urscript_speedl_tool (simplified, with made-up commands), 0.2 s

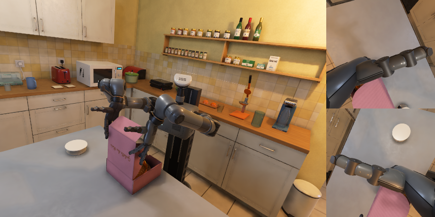R -186 396 731, 40 48 -78, -46 84 28, 96, tips 122 6 51, 28 100 124, 6 153 101, -20 131 110. L -89 395 647, -83 48 29, -34 -84 43, 96, tips 122 -4 50, 28 -100 125, 6 -155 100, -20 -126 113. Base. Camera 677, 4 34 94, 99 -13 0

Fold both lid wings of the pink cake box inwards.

right: speedl(in_tool([-0.076, -0.012, 0.013, 0.02, -0.41, -0.50]), a=5)
right: rq_move(0)
right: set_thumb([0.000, 0.000, 0.000])
right: set_index([0.000, 0.000, 0.000])
right: set_middle([0.000, 0.000, 0.000])
right: set_ring([0.000, 0.000, 0.000])
left: speedl(in_tool([-0.074, 0.014, 0.013, -0.07, -0.41, 0.49]), a=5)
left: rq_move(0)
left: set_thumb([0.000, 0.000, 0.000])
left: set_index([0.000, 0.000, 0.000])
left: set_middle([0.000, 0.000, 0.000])
left: set_ring([0.000, -0.007, -0.006])
set_base([0.000, 0.000, 0.00])
